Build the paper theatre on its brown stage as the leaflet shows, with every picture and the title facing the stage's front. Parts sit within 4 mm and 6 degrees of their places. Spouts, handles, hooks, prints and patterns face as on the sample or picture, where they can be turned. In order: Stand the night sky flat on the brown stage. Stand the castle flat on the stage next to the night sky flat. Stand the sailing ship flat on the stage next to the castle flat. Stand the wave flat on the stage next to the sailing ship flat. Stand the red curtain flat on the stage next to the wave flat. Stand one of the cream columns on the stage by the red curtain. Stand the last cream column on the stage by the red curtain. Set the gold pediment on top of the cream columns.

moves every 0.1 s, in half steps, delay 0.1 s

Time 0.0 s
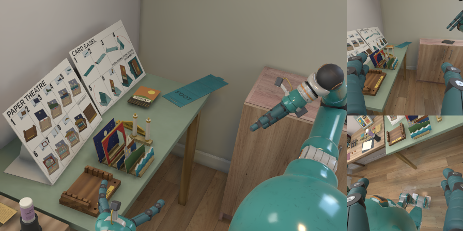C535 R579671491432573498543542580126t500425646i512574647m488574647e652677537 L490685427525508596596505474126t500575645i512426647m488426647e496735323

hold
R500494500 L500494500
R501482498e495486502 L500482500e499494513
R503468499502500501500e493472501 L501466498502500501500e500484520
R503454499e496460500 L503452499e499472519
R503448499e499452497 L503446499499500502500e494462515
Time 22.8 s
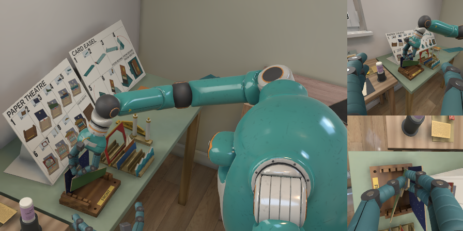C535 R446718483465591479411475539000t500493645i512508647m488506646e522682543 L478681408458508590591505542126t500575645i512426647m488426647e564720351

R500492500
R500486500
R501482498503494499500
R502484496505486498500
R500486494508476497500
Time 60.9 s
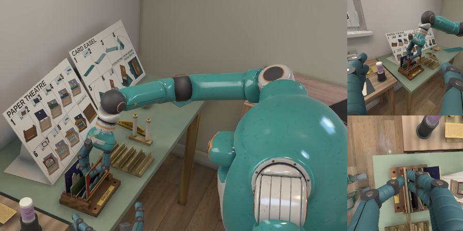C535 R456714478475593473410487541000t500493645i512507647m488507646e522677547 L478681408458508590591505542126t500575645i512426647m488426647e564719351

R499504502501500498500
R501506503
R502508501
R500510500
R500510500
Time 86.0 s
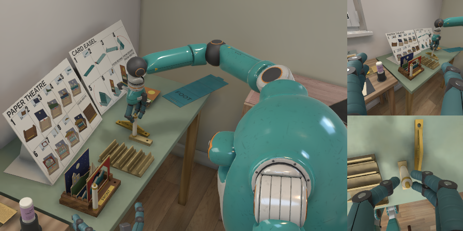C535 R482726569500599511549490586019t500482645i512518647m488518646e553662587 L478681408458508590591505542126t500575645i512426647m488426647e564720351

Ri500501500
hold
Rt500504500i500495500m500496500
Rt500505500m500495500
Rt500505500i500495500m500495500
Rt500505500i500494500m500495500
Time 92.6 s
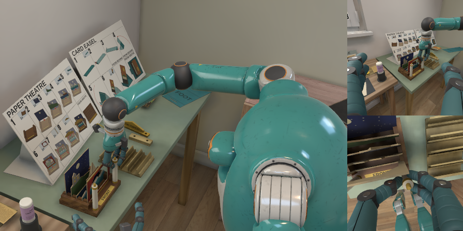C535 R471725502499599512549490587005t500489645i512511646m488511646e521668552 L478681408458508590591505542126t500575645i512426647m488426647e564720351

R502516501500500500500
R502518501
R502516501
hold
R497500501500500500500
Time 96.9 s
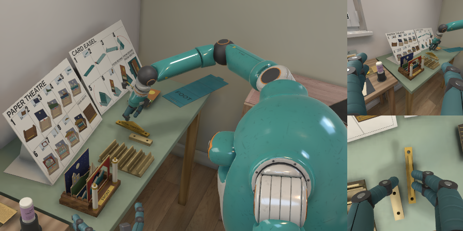C535 R477733582475593525553492584022t500480645i512519647m488519647e561662590 L478681408458508590591505542126t500575645i512426647m488426647e564720352

R508514517
R503506508
hold
hold
R499502497
R496516498499500502500
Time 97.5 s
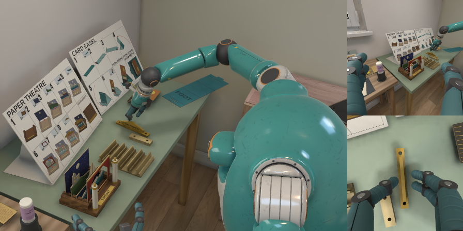C535 R479736586474593526554491584022t500480645i512519647m488519647e564663592 L478682408458508590591505542126t500575645i512426647m488426647e564720352

R494530498t500504500i500496500m500496500
R496540498499500502500t500505499i500496499m500496499
R498542499t500503500i500497500m500497500
R500536500t500505498i500495498m500495498
R498524499t500511496i500490497m500490497
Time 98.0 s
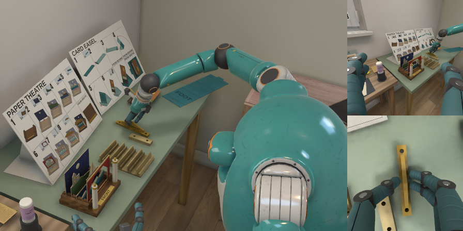C535 R478743585473593526554493584015t500484645i512516646m488516646e563667590 L478682408458508590591505542126t500575645i512426647m488426647e564720352

R500512500t500502500i500498500m500498500
Rt500496502i500503501m500503501
Rt500494503i500505502m500505502
Rt500501501i500498501m500498501
Rt500504501
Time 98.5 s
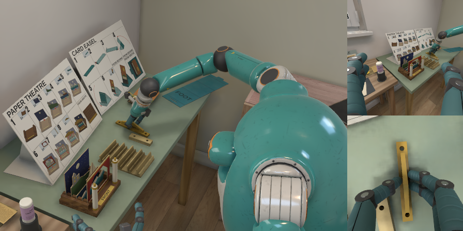C535 R478747585473593526554493584013t500484646i512514646m488514646e562669590 L478682408458508590591505542126t500575645i512426647m488426647e564720352

R500500500t500506500i500495500m500495500
Rt500506500i500495500m500495500
Rt500502500i500499500m500499500
Rt500509496i500493497m500493497
Rt500517491i500487494m500487494
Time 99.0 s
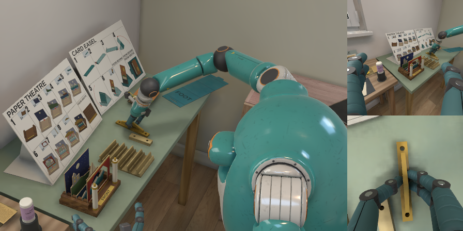C535 R478747585473593526554493584005t500489647i512511647m488511647e563669590 L478682408458508590591505542126t500575645i512426647m488426647e564720352

Rt500522487i500483491m500482491
hold
Rt500522488i500482492m500481491
Ri500483492
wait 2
R500492500
R500482500
R499470497
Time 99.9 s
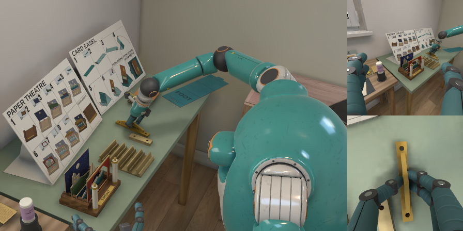C535 R478746585473593526554493584003t500490645i512509646m488510647e563668590 L478682408458508590591505542126t500575645i512426647m488426647e564720352

R497460492499496502500
R490452478500488500500
R484450461500480500500
R478452439500468500500
R474456424500460500500
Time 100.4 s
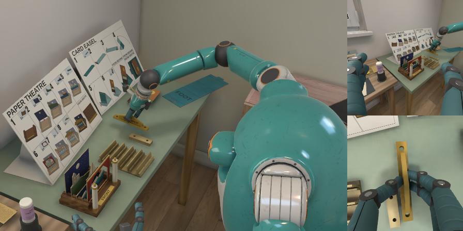C535 R476735580471593523547493588003t500490645i512509646m488510647e563663591 L478681408458508590591505542126t500575645i512426647m488426647e564720352

R474460408498454499500
R479460402498450499500
R489462398500448500500
R500462398500448500500m500480490
R505462396500448500500
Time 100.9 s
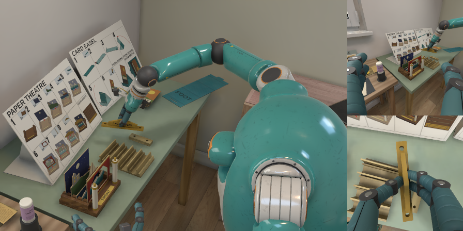C535 R471724556464593509505493600003t500490645i512509646m488510647e557661589 L478682408458508590591505542126t500575645i512426647m488426647e564720352

R508462395498446499500
R510464394499446497500
R510462395500448500500
R507464392500448500500e457488473
R501468394498448499500
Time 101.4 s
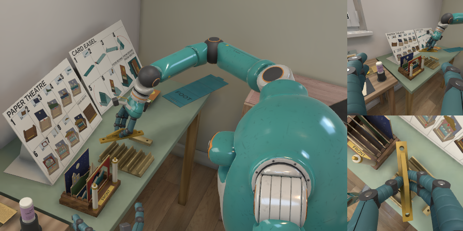C535 R473714527464593491457492590003t500490645i512509646m488510647e549659585 L478682408458508590591505542126t500575645i512426647m488426647e564720352

R492474395498446499500
R485484398501448498500
R476492403500450500500
R469500409500452500500
R470508427500462500500
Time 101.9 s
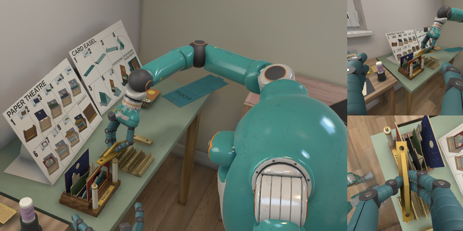C535 R471708499474593475420493559003t500490645i512509646m488510647e534658573 L478682408458508590591505542126t500575645i512426647m488426647e564720352

R476512449500472500500
R484514471499484502500
R490514487499492502500
R494510498
hold
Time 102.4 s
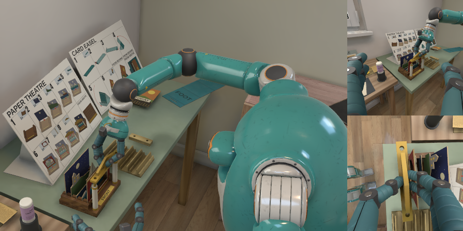C535 R466711487480593470408493538003t500490645i512509646m488510647e526661562 L478682408458508590591505542126t500575645i512426647m488426647e564720352

hold
hold
R502502501
R502506501501500503500
R499508502502500505500
R499510502504500506500
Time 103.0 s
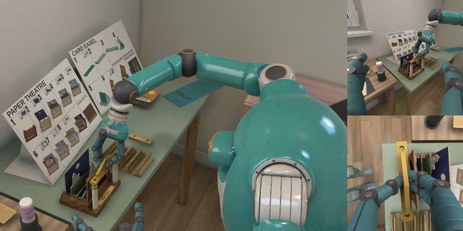C535 R466713487478593470408491538003t500490645i512509646m488510647e526662562 L478682408458508590591505542126t500575645i512426647m488426647e564720352

R501510503
R500510500501502503500
R500512500
R500512500
R500512500
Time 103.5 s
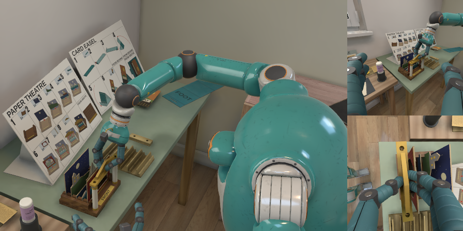C535 R465715487476593472409488539003t500490645i512509646m488510647e526663563 L478682408458508590591505542126t500575645i512426647m488426647e564720352

R500512500
R500512500
R500512500t500521489m500479489
R500514500
R500518500
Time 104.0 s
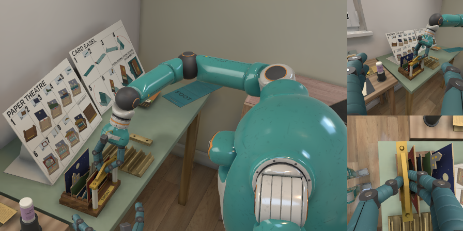C535 R465717487475593472409488539003t500490645i512509646m488510647e527664562 L479681408458508590591505542126t500575645i512426647m488426647e564719352

R502518501
Rt500523488m500482492
R498500499500500500500
R499500502501500498500
hold
L500498500
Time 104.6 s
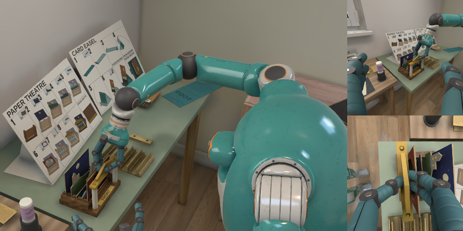C535 R465717487476593472409488539003t500490645i512509646m488511647e527664562 L478682408458508590591505542126t500575645i512426647m488426647e564720352

R500502500
hold
hold
R500502500
hold
Rt500522488m500481491
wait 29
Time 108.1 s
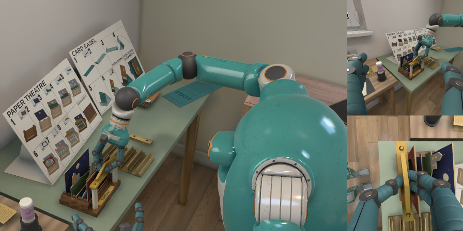C535 R465717487476593472409488539003t500490645i512509646m488511647e527664562 L478682408458508590591505542126t500575645i512426647m488426647e564720352

hold
hold
hold
hold
hold
hold
hold
hold
Rm500480490
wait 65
Rt500521489m500479489
hold
hold
hold
hold
hold
hold
hold
hold
hold
hold
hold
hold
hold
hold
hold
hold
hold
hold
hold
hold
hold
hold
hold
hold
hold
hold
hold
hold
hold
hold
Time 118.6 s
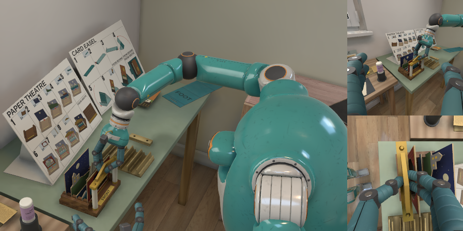C535 R465717487476593472409488539003t500490645i512509646m488511647e527664562 L478682408458508590591505542126t500575645i512426647m488426647e564720352

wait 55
Rt500518491i500486494m500481491
R502502501t500508497i500494498m500492497
Rt500499500i500501500m500501500
Rt500498500i500502500m500502500
Rt500497500i500503500m500504500
Rt500496500i500503500m500505500
Rt500494500i500505500m500507500
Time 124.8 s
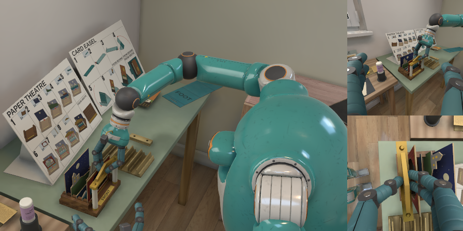C535 R465717487476593472409488539007t500488646i512512647m488512647e527664563 L478682408458508590591505542126t500575645i512426647m488426647e564720352

hold
Rm500502500
hold
Rm500499500
R500492500
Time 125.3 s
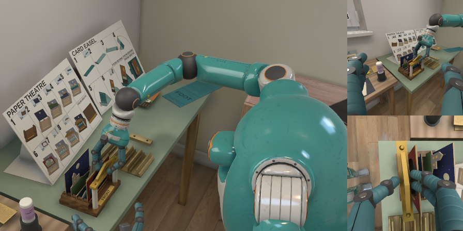C535 R465717487476593472409488539018t500482646i512517647m488518647e527664563 L478682408458508590591505542126t500575645i512426647m488426647e564720352

R500482500m500499500
R502468501
R504458500
R514450504
R527446507501500498500t500498500i500502500m500502500
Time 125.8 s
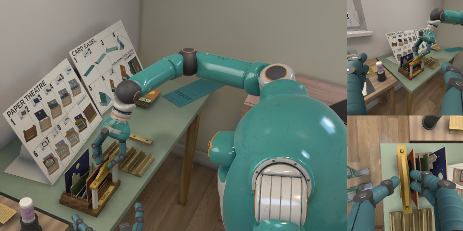C535 R466710487476593472409488539018t500482646i512517647m488517647e526661563 L478682408458508590591505542126t500575645i512426647m488426647e564720352

R541448511t500489500i500510500m500510500
R554450512i500511500m500511500
R559456514
R557462513
R549468512
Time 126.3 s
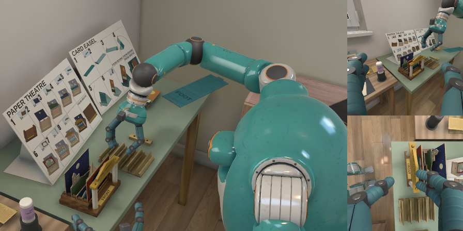C535 R481696491476593472409488539039t500471646i512528647m488528647e533652572 L478682408458508590591505542126t500575645i512426647m488426647e564720352

R538476507
R522486505
hold
hold
hold
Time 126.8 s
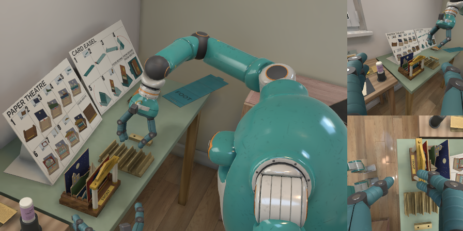C535 R486692492476593473409488539040t500471646i512528647m488528647e535650574 L478682408458508590591505542126t500575645i512426647m488426647e564720352

hold
hold
hold
hold
hold
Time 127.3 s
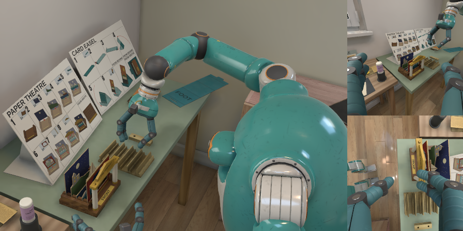C535 R486692492476593472409488539040t500471646i512528647m488528647e535650574 L478682408458508590591505542126t500575645i512426647m488426647e564720352

hold
hold
hold
hold
hold
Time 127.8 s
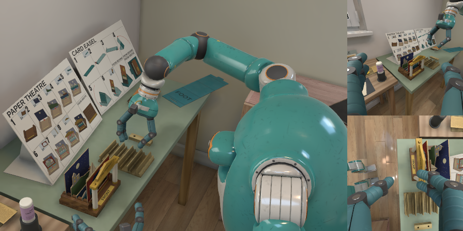C535 R486692492476593472409488539040t500471646i512528647m488528647e535650574 L478682408458508590591505542126t500575645i512426647m488426647e564720352

done
